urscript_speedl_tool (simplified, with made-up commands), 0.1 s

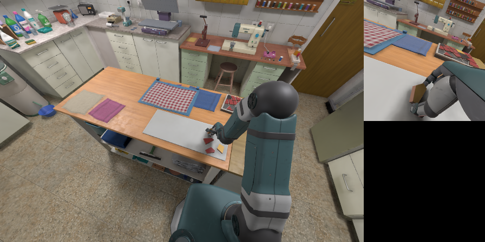R 200 748 473, -33 92 21, 50 -2 87, 29, tips 15 15 124, 15 76 125, 6 44 69. Base. Head 19 53. Camera 772, 0 80 60, 100 0 0

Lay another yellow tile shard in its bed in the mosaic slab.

speedl(in_tool([0.026, -0.002, -0.054, -0.01, -0.02, 0.03]), a=5)
rq_move(216)
set_thumb([0.000, 0.000, 0.000])
set_index([0.000, 0.000, 0.000])
set_middle([0.000, 0.000, 0.000])
set_base([0.000, 0.000, 0.00])
set_head([0.00, 0.00])
